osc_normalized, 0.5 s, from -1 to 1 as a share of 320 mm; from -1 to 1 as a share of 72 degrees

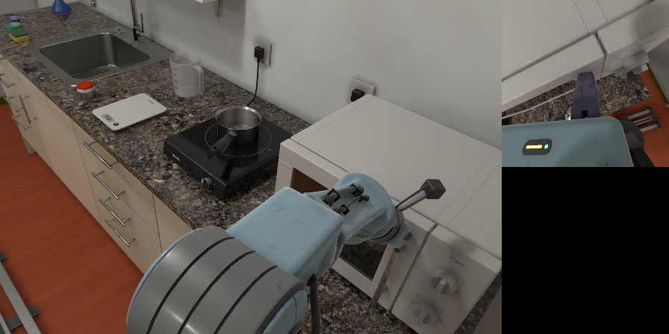R 657 29 249, 74 -20 -65, -25 -97 1, 0. Base. Camera 132 -97 751, 56 54 -63, 72 -69 5

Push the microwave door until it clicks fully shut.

[-0.204, -0.004, 0.079, 0.002, -0.002, 0.001, -0.11, 0.000, 0.000, 0.000]
